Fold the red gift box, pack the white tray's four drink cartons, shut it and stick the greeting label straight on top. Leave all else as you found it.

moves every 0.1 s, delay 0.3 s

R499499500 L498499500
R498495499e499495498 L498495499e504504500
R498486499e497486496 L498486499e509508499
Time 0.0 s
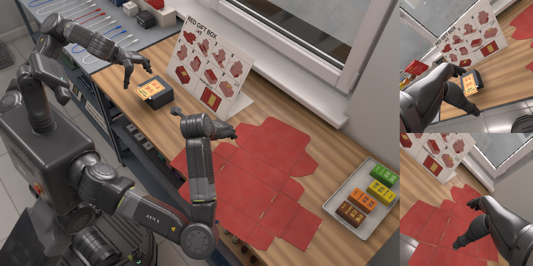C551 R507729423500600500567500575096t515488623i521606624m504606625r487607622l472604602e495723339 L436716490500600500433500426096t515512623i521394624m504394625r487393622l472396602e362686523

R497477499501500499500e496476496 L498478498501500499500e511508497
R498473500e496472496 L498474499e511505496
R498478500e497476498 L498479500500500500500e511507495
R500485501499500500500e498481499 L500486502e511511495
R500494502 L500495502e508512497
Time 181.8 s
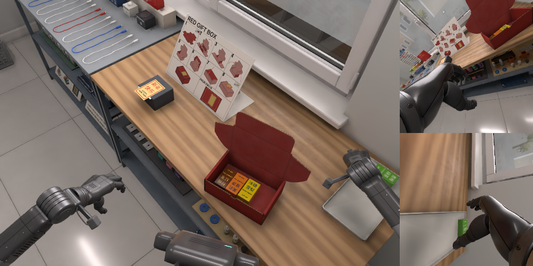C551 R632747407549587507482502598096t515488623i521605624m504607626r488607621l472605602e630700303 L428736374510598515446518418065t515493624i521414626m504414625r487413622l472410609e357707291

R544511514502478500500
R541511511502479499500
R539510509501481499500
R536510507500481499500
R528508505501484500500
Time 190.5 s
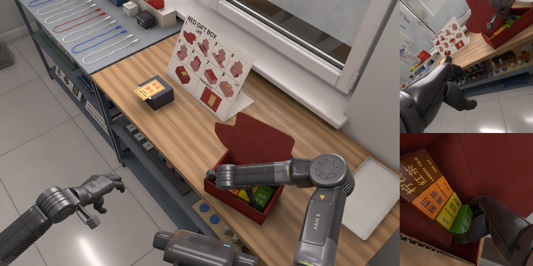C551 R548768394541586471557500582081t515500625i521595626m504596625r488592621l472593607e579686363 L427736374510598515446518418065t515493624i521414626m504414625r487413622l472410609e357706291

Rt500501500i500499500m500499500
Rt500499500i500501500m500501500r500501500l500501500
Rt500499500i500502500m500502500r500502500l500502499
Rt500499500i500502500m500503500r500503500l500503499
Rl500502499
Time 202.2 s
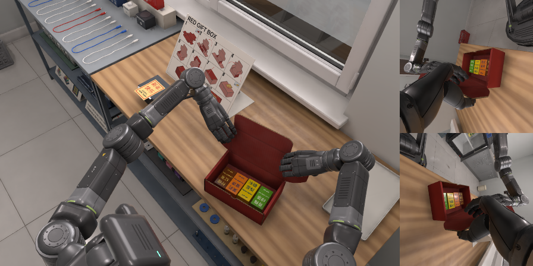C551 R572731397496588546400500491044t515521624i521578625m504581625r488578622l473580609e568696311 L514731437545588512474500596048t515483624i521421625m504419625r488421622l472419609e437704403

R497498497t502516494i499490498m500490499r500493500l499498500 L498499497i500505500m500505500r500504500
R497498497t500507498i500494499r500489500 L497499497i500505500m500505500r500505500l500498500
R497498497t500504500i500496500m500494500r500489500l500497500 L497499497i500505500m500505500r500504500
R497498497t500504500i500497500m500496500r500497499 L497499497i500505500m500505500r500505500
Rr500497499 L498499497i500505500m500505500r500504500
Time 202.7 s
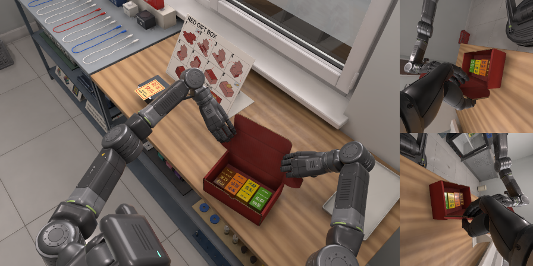C551 R571732396495588546400500490004t517545618i520560623m504568623r488574622l473581609e569696309 L514731436545588512474500597046t515488624i521427626m504427625r488428622l472422609e436705403

R498499497t501508497m500498500r500497499l499498500 L498499497i500506500m500505500r500505500
R497499497t502511495i500497499m500497500r500498499 L498499497i500505500m500505500r500504500
R497499497t502515493i500495498m500496499r500497499 L497499496t501491499i500503499m500501499r500505500l500501500
R497499497t503520489i500491497m500494498r500496499l500497500 Lt502479497i500507497m500502498r500503500
R497499497t503520489i500490497r500497499 L497499496t502471494i499510496m500504498l500502500
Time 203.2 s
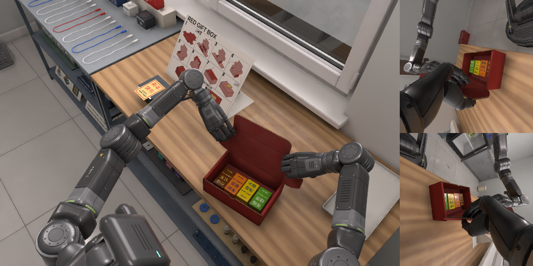C551 R571731395496588546400500490003t516543620i520558623m504565624r488571622l473578609e570696307 L513731435545588512474500596037t515488624i521436626m504435625r488436622l472421609e434706403

R498499497t503521489i500488496m500492498l500497500 Lt501486498i500504499m500502500r500503499
R498498497t503521489l500497501 L498498496t501491498i500501500m500501500
R498498496t503522488i499487495m500492497r500498500 L498498496t501492498i500501500r500504499l500502500
R497499495500502500500t503522488i499486495m501491497 L497498494500499500500t501488496i500504498m500502499
R493499495500508499500l499500500 L498499491501492499500t501484495i500505498r501504498l500502500
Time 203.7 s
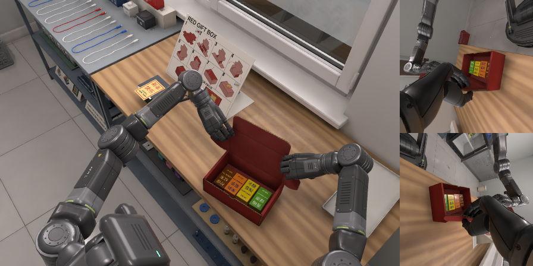C551 R570731394495588546400500490000t517546620i522558623m504564625r488569621l473576609e571697306 L512731434545588512474500597014t516470622i521444623m504438624r487438622l472423609e433707404

R489499495501516499500t504523487r500498500 L499499487501485499500t502483494i500505498m500503499l500502500
R486499496501520500500 L501499486501480499500t501484494i500504498r500505498l500502500
R486499498502522500500i498485494m500492497r500496499l499499500e513498473 L503498486500479499500t501480492i499510497m500510498r500504499l500502500
R487499501501521500500t502521489i498486495m500493498e508494479 L505498488500478499500t501484494i499511497m500509499l500502500
R488499502501521500500t502522488i498485494r500496499l500499500e506491484 L506498489500478499500t501483493i499514496l500502500
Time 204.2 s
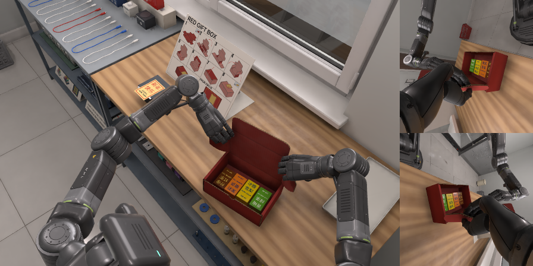C551 R567731393502588547400501503000t518546620i522558624m505562625r487568621l473576609e575697300 L512732431543588519462499593002t517462620i521448621m504441623r488439621l472425609e426710405

R489499503500521501500t502519490i499486495m500496499l500499500 L507498491499479499500t501480491i500514494r500502499l500502500
R489500505500521502500t502522487i499484493m500496498l500499500 L508499492498479499500t501482493i500513496m500506499r500501500
R489500505500521502500t502524486i499483492r500498500 L509499492498479499500t501483494l500502500
R489500505500521501500t503525486i499482492m500495498l498499500 L508500491499479499500t501479491i500514494
R489501502502519498500m500496499l496499500 L505502491503481499500t502475488i500515493m501505498r500502500l500502500
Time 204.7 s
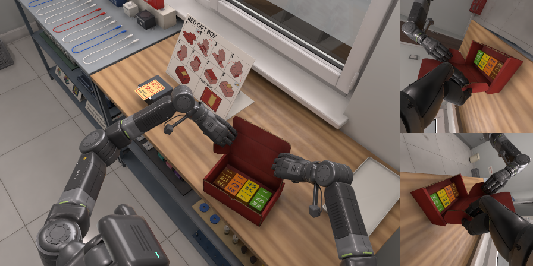C551 R562731394519588544409500541000t518546620i521558625m504559624r488563620l474574609e580694289 L515731427534588533430500571000t517462621i520450623m504447623r488443620l472429609e416714406

R489503498505516495500t504525485i501481492r500498500 L500505490507484497500t502473487i499515492m501504498l500502500
R488508491510510491500l493499501e503486483 L494509486511491493500t503471486i499519492m501507498
R487512486514504489500 L489513484514497490500t503471486i499520491r500502500l498501500e469513498
R487515484516501488500t505526484r500498500l490499501 L487516483516500488500l497501500
R488517484515500489500 L487518484517500488500t504470485
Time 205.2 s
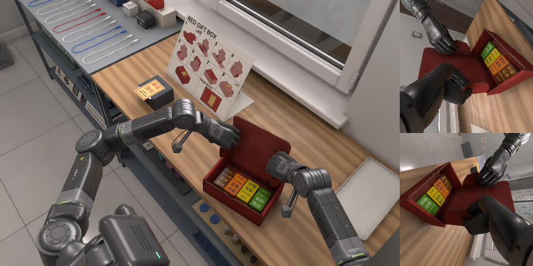C551 R558732394535583543423499564000t516546621i522558625m504558624r488561620l477572609e580688284 L517732423528583548413501549000t516463622i521451624m504449624r488445620l474431609e411715406

R489519486515500489500t506527484l489498500 L489520486517500488500t504469485r500502499l496501500
R490521487515500489500 L489521487517500489500
R491522488516501489500 L490522488517500489500
R493522490515502489500t508528483i497481491m500498499r499498500l488498501 L491522490516500490500
R496516494510502493500 L494516494511499493500
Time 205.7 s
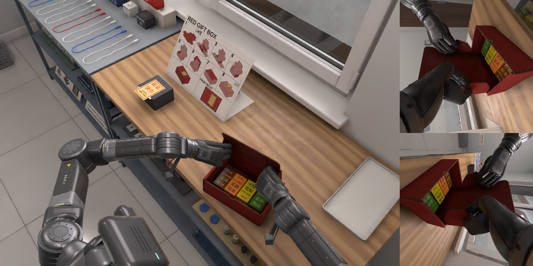C551 R554737388547562563422496562000t516546621i523558625m504557624r488560621l477571609e583692275 L512737416542562566414504550000t516464623i520452625m505451625r488447620l474433609e398722403

Li498520489l496500501
Rt509528482r500497499l487498501
hold
Ri497480491l486497500 Lt505469484m500506496l495501500
R501508499502502499500 L499508500503499499500
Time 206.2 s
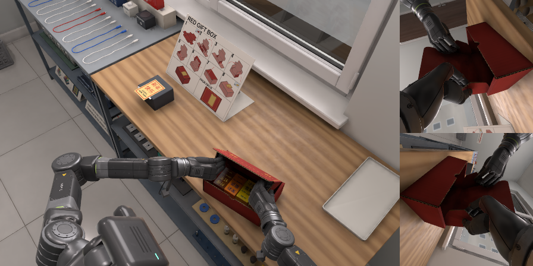C551 R551742384554542573421495561000t515546621i523558625m504557624r488559621l476570609e584710269 L510742413549543576414506551000t516464623i521452625m505450625r488448620l474433609e390733398

R499515497508502495500t510529482l486497500 L497515497509499494500
R498521494513502491500 L495523494514499490500
R498524494516502489500t510529482i504478491m501496499r500499500 L495526494516499489500
R500521495513501490500t505515492i503488496m500498499l497499501 L495523496514500492500t502483493i499511495m500503498l498500500
R503513497507500493500t499499500i500499500m500499500r500501500l500501500 L496516500510501497500t499500500i500501500m500501500l500499500
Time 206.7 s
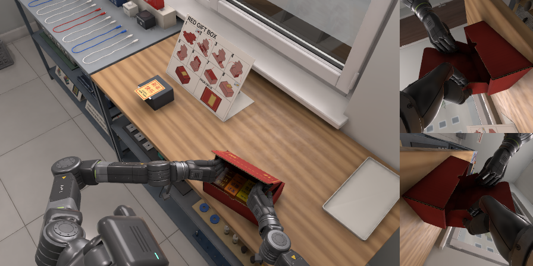C551 R550745383556532576421494561000t516547620i516559625m504558624r488556620l473568609e583719266 L509745412551531580415507552000t516464623i521452625m504451624r488448620l473434609e388740394

R505506499500499496500t499499500i499501500m500501500 L498508503505502502500t500501500i500499500m500499500r500499500
R505502500498499497500t499499500i499502500m500502500r500502500l499503500 L498503504503502504500t500501500i500498500m500498500r500498500l500497500
R505501500497499498500t500501499i500500499m500500499r500501500l499501500 Lt501498500i499500500m500499500r500499500l501499500
R504500500498499498500t500501499i500500499m500501499r500501500l500501499 L499501502501501503500t501498499i500494501m500499500r500498500l500499500
Rt500494500i499504500m500505500r500505500l500504499 L499501502t501503499i500491500m500494500r500495500l500496500
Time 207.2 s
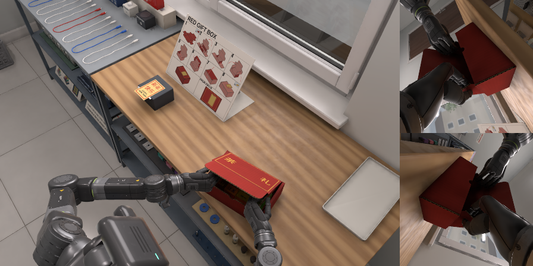C551 R550750381557517580419497558000t515544621i516560625m504559625r488557620l473569610e581729262 L508750411555516582417503555001t515468624i521453625m504450624r488447619l473433609e384747388

R501499500499499499500t500488502i501504501m500505501r500506501l500501500 L499500501500501502500t501508500i500481499m500488500r500493501l500495500
R496499494t501484503i502506501m500506501r500507501l500501500 L495499495500501501500t500505501i500487500m500491501r500494502l500497500
R489496484t501484503r500505501l500498500 L488496485t499507501i500489500m500490501r500490502l499495500
R482494475t500490502i503505500m500505501r500506501l500501500 L481493475t499505501i500495501m500493501l499495500
R480491470t500496501i503503500 L478490471i500495500m500493500r500493500
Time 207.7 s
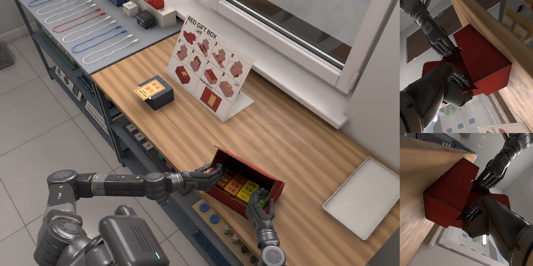C551 R550750381556518581418500557016t515533623i517564625m504564625r488564621l473572609e581727261 L507750411556518581418500557020t516473623i521437625m504439625r488440620l473428609e383744389

R485489472498503503500t500499500i502504500m500504500r500504500l500502500 L478488477497498501500t500504500i500496500m500495500r500495500l500497500
R496487476494506507500i501502500 L479487488492494503500t500501500i500497500m500496500
R505486481491508510500t500498500i501502500m500502500r500502500l500502500e505477493 L481486498487491504500t500501500i500497500m500497500r500497500
R510488484490509512500e505475494 L482488504485490505500t500499500l500501500
R512490486490510512500i500501500m500501500r500502500 L483490507485490505500t499500500m500499500r500498500l500502500
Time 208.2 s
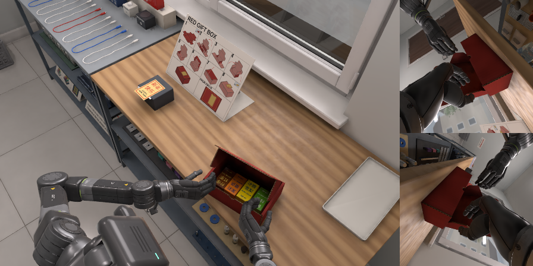C551 R544747369558522579420498560032t515523624i520571625m504570625r488571621l473573609e582724255 L498746401554522582416501555034t515479624i521430625m504430625r488430621l472422609e376742387

R513491487490510513500i500501500 L483491508485490506500t499500500l500503500
R514491488490510512500m500501500 L484491509485490506500t500501500m500499500
R514491489490510512500 L485492510485490506500
R515492490490510512500 L486492511485490505500
R515492490490510513500 L486492511485490505500
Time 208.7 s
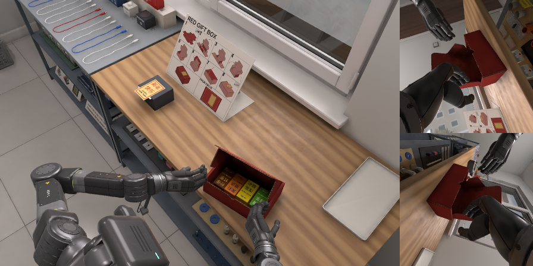C551 R550743362562546564431494572035t515522624i521572625m504572625r488573621l473574609e584714252 L489743404537546581408505540036t515479624i521428625m504428625r488427621l472425609e375734390

R516486494491511514500t500499500i500501500m500501500r500501500l500501500 L487493512485493505500t500499500i500501500r500502500l500503500
R515476500494512515500 L488494514485498504500t501492499i500504499m500502499
R514467506497513515500t500498500i500501500m500501500l500502500 L491495517486502503500t500498500i500502500m500502500
R512463509499513515500i500501500 L495495519486503501500t500496500i500503500m500505500r500504500l501503500
R510463509500513515500i500501500m500502500r500501500 L500496520485504501500t499498501i500503501r500505500l501505500
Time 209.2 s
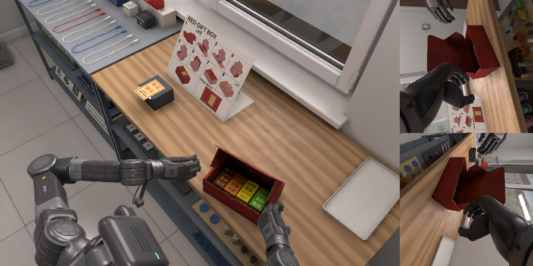C551 R557739357560565546444493582036t515521624i521573625m504573625r488573621l473575609e584708250 L483741408524565572404505527036t515479624i521428625m504427625r488428621l472426609e375729393

R509463508502513516500t500499500i500501500e501484510 L505496520484505501500t500497500i500504500m500505500
R507464506503513515500t500499500i500502500r500502500l500501500 L509496520485505501500t500496500i500505500m500505500r500505500l500505500
R505464504504513515500t500499500i500501500 L512497519485505501500t500495500i500505500m500505500
R501465504506513514500t500498500i500502500m501501500l500502500 L515498520485506501500i500505500m500505500r500505500l500504500
R495465505508514513500i500501500r500501500 L519498521484506501500t500496500i500506500m500505500r500505500l500505500
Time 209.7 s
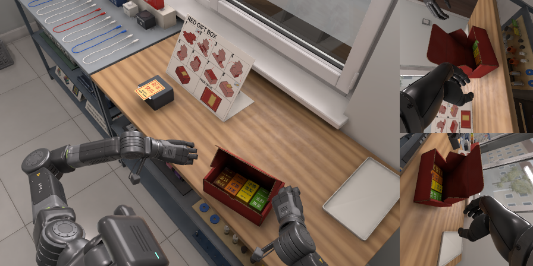C551 R561723361550580534465482592040t515520624i521574625m503575625r488575621l473576609e585701255 L482740417526581552405510531024t515473624i521434625m504434625r488434621l473432609e373723394

R488466507510513512500t500498500i500501500m500502500r500501500l500502500 L524498523484506500500t500496500i500506500m500505500r500505500
R482467509511513511500i500501500r500501500 L529499524485506500500t500495500i500506500m500505500r500505500l500505500
R477469511512513510500r500502500 L534499527485507500500t500495500i500506500m500505500r500505500l500505500
R473472514513513509500t500499500i500501500r500501500 L541498529485507500500t500495500i500506500m500505500r500505500l500505500
R471477516514512509500i500501500m500501500r500501500l500501500e495490536 L546500529487507500500t500495500m500505500r500505500l500505500
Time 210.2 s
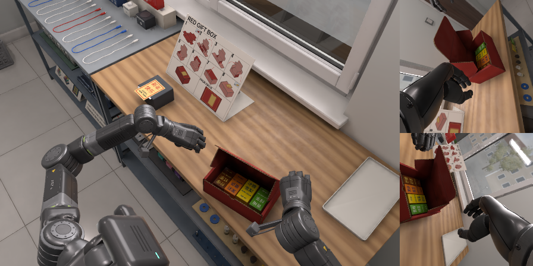C551 R559708364538586534491467594044t515517624i521576625m504577625r488577621l473579609e585696260 L491740426528592527408518536009t515466624i521443626m504442625r488441622l472439609e386724399

R469482518515512508500e493491540 L550503527490506498500t500495500m500504500l500504500
R468489519515513506500 L552508521494504498500t500497499i500503499m500501500
R465496520515513505500 L553513512496503497500t501485494i499509496m500504498
R463503522516512504500 L550515499t502477490i499514494m501506497
R461508524517511502500 L545513486500500498500t502481492i499511495
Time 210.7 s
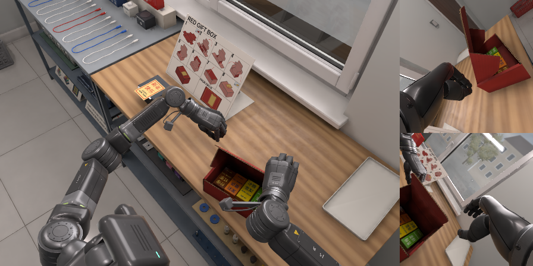C551 R546697372533583545517448584046t515517624i521577625m504578625r488578621l473580609e583692276 L512740439532595503413528542000t515460625i521448626m504449625r488448622l472446609e416723404

R459514526517511501500e471509560 L541509477t502491497i499507497m500502499
R458518527517511499500e465510560 L539506472t501500500i499502499m499500500
R466516522514508499500 L531503477
R480509512508504499500 L517502486501500500500t500499499
hold
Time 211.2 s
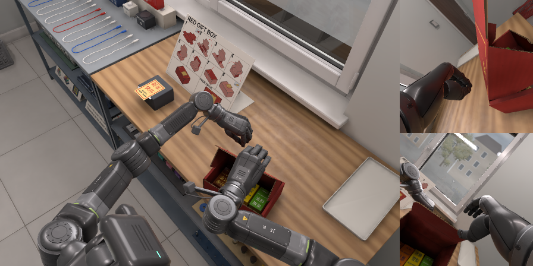C551 R527700385541569560535428559046t515516624i521577625m504578625r488578621l473580609e570694308 L537747434534594500415531543000t515457624i521448626m504450625r488449622l472447609e443720398

hold
hold
hold
hold
hold
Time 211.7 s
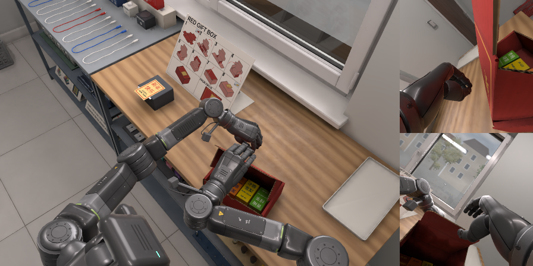C551 R522703388543564563537423553046t515516624i521577625m504578625r488578621l473580609e565696314 L541747431534594500415531543000t515458623i522448626m504450625r488449622l472447609e446720397

R501499499
hold
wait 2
R502506504t500502500i500497500m500497500r500498500l500497500 L499507497
R504513508500501500500t501506500m500498500r500495500l500495500 L498515496500501500500
R506518510t500502500i500498500m500498500r500498500l500498500 L496521494e495510500
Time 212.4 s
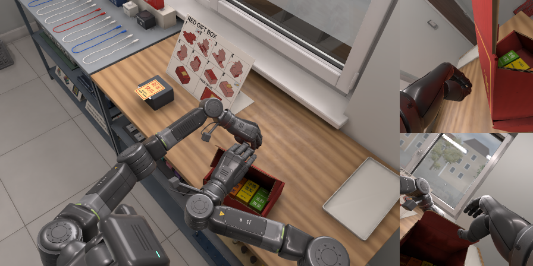C551 R522703389543564563537424553046t515516624i521577625m504578625r488578621l473580609e565696314 L541747431534594500415531543000t515458623i522448626m504450625r488449622l472447609e446720397

R505516509500501500500t500505500i500495500m500495500r500495500l500495500 L495520493500501500500
R505513507t500504500i500495500r500496500 L494519491500501500500
R503510505i500495500m500495500r500495500l500495500 L494518490
R502506503t500504500i500495500m500495500r500496500l500496500 L495511493
R501504502t501509498i500495499m500497499r500497500
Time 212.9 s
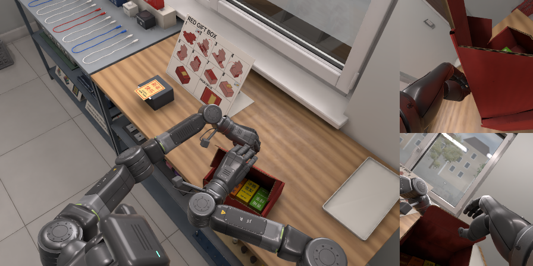C551 R525709393544565562538424553037t515521625i521573625m504573625r488573621l473575609e565700314 L540755429534594500416531544000t515458623i522448626m504450625r488449622l472447609e443724397

Rt500501500i500498500m500498500 Lt501492498i499506498m501501499
Rt500506499i500497500m500498500 Lt502484494i498511496m501504498
R500499499t501512496i499493498m500496499 Lt503478490i498514494m501505497
Rt500501500i500498500m500497500r500497500l500497500 Lt502486495i499510496m500504499
Rt500503500i500498500m500498500 Lt503487495
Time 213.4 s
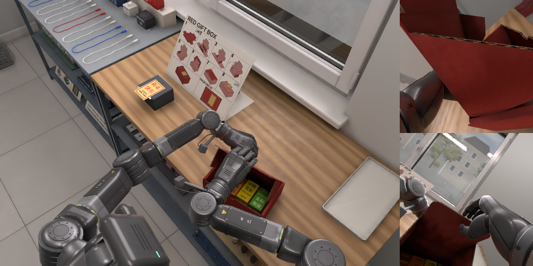C551 R526712394544565562538424553024t515528624i521566625m504568625r488568621l473570609e565702314 L539759427534594500416531544000t514456623i521448626m504450625r488449622l472447609e440728397

Rt499494503i500503502r500499500l500499500
Rt500502500i500499500m500499500r500499500l500499500
Rt499498501i500499500m500499500r500498500l500498500
Rt500504499i500496499r500497500l500497500
Rt501511497i500493498m500497499
Rt500501500i500501500m500500501
Rt500506498i500498499m500498499r500495500l500495500
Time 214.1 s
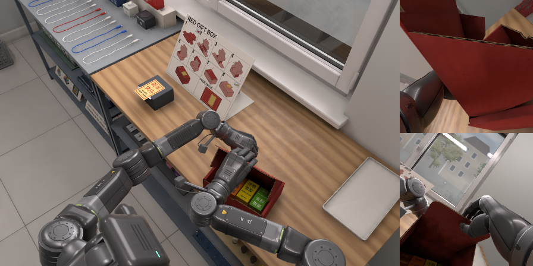C551 R526712394544565562538424553015t515532624i521562625m504564625r488564621l473566609e565702314 L539759427534594500416531544000t514455623i521448626m504450625r488449622l472447609e440728397

Rt501515494i500492497m500495498r500495500
Rt503528486i499484494m501491496l500496500
hold
Ri499485494m500495498r500495498l500498500
Rt503521489i500484493r500494498
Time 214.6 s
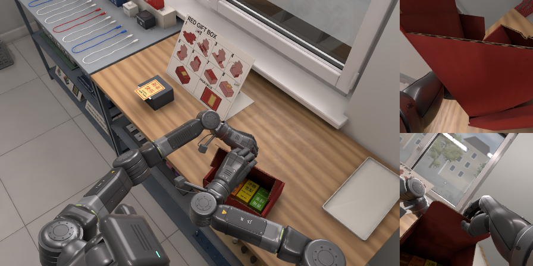C551 R526712394544565562538424553000t516543621i521557623m504559623r488559622l473560609e565702314 L539759427534594499416531544000t514455623i521448626m504450625r488449622l472447609e440728397

R498500497504501498500i500483493m500494498
R496503495509501494500t503522488r501495498l500497499e498502503
R494506493513500490500t503523488m500494498e496504504
R494507492515500488500e497506504
R495508493515500489500e496509504
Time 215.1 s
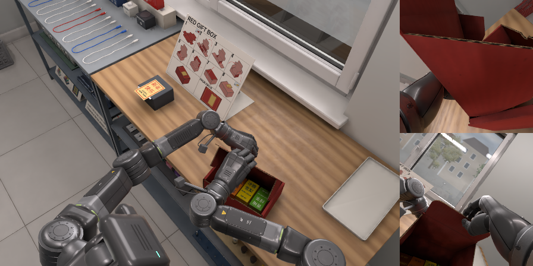C551 R526713394546560565536420549000t516544621i523556624m504557623r487558622l473559609e565703315 L539759427534594500416531544000t514455623i521448626m504450625r488449622l472447609e440728397

R495509493515500489500e496514504 Lt503485494i499511496m501504498
R496509494515500489500e496521502 Lt503487495m501503498
R496510494516500489500e496528501 Lt503486494i499512495m500504497
R497511495516500489500i496482492m501493497l501499500e496530499 Lt502488495i499511496m500503498
R497512496516501489500e495531498
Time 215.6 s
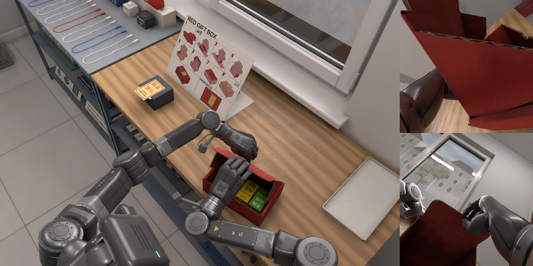C551 R523715391555533577519406527000t516545621i523556624m504557624r488558622l472558609e563708316 L539759427534594500416531544000t514455623i521448626m504450625r488449622l472447609e440728397

R498513496515501489500e495531496
R499515496515501489500e495531495 Lt503485493i498512495m500504498
R500516497515500489500e495531494 Lt503482492i498514494m500505497
R501516498516500489500t504521489r501493497e494531494 Lt504478489i498516493m501506497
R502514499513500492500e494525495 Lt505475487i497517492m501507496
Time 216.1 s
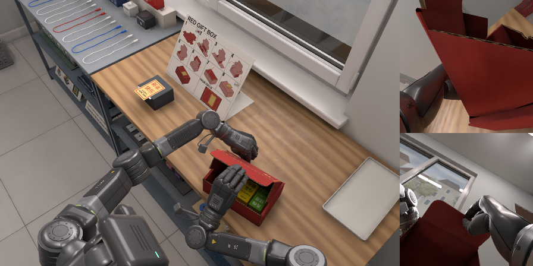C551 R521719389558503581501400502000t515546620i516557624m504558624r487559622l472560609e561721315 L538759427534594500416531544000t514455623i522449626m504450625r488449622l472447609e441728397

Re496515497 Lt505473485i495518491m501508496
Lt505473484i495518491m500509495
R503501502500500500500
Lt505476486m501508495
Rt504520490i503480491m500492496 Lt506480489i497515493m502507497
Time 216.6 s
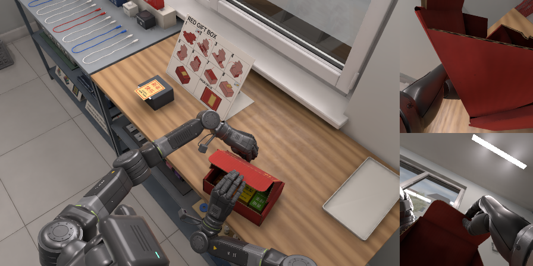C551 R521723388557483580490402486000t515546620i517557624m504558624r488559622l472560609e559730313 L539759427534594500416531544000t514451622i523450625m504450625r488449622l472447609e441728397

Lt505483491i498514493m502506497
Lt503489494i498510496m501504498
Ri497482492 Lt501496497i498504498m501503498
Lt501504501i500500501m501501500
R500504501t501516493i496485493m501493496r500494498 Lt500507502i499499501m501500501
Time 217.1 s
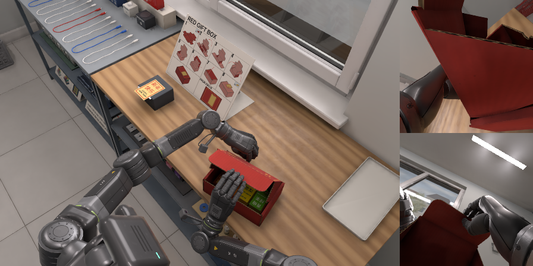C551 R521723388557482580489402486000t516546620i524557625m503558624r488559622l473559609e560730313 L539759427534594500416531544000t513449621i522452625m503450625r488449622l472447609e441728397

R498512498498500502500t500511496i496487495m501494497r500495498l500499500e497515494 Lt500506501
R496519495496500503500t500508497i497489495m501495497e496525489 Li500499500
R497520496491500507500t501505498i498490496m500495498e497528484 Lt499505501m500499500
R500516499487500509500t501504499i499489496m500496498r500496499e499525483 Lt499504501
R502510502485500511500i499491497r500498499e499521483 Lt499504501m499498501
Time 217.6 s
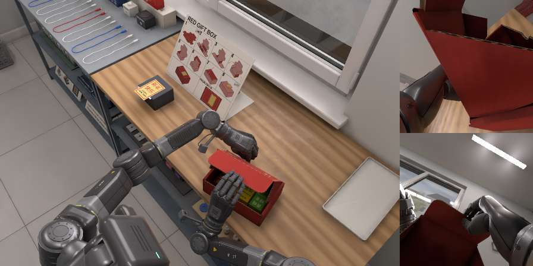C551 R520725387557484580490401487000t516545621i521557625m504558624r487559622l473559609e559732313 L539759427534594500416531544000t514453621i523450626m504451625r488449622l472447609e441728397

R503507503484500512500t501505499i500492497m500498499r500499500e499517486 Lt499505501i501498501
R503504503484501512500t501506498
R503505503483501512500i500493497 Lt499505501
R503505503483500512500m501499500 Li501498501
R504505504483500512500i500494498r500499500
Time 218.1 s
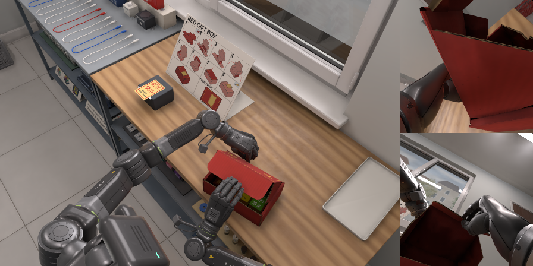C551 R520732386557512581507401510000t515541623i521556624m504557623r487557621l473558609e558743305 L539759427534594500416531544000t513454620i523451625m503451625r488449622l472447609e441728397

R504504504483500512500 Lt499502500
R504505505482500512500i500495498m500499500e500496503 Lt500493497i500504499m500502499
R505506505482500513500t501514495i499496499r500499500e501495504 Lt501480490i498511495m501506496
R506507507482500513500t501514495 Lt503472484i497517492m501509495
R508511509482500512500t500510497i500498500m500499501 Lt502479489i495512494m501508496
